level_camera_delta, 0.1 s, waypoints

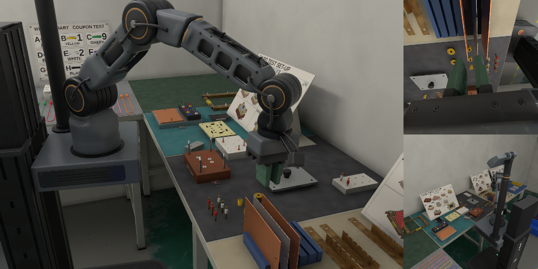R 142 388 659, -5 100 1, -91 -4 -40, 16. Base. Camera 557, 0 40 92, 100 1 0

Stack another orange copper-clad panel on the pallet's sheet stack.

R510523482500508497500 B500500500
